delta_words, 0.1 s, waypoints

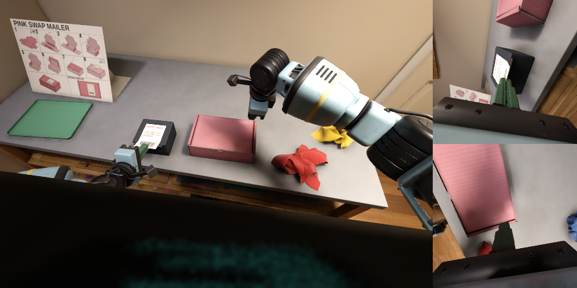R 121 469 445, -2 98 21, 17 -20 96, 0. L -239 524 351, 11 41 90, -7 91 -41, 1. Base. Head 8 55. Camera 613, 0 82 57, 100 0 0

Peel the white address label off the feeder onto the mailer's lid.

R up 1 away 1 tipaway 0 L up 30 near 10 tipnear 1 close 1 B499499500 E500500
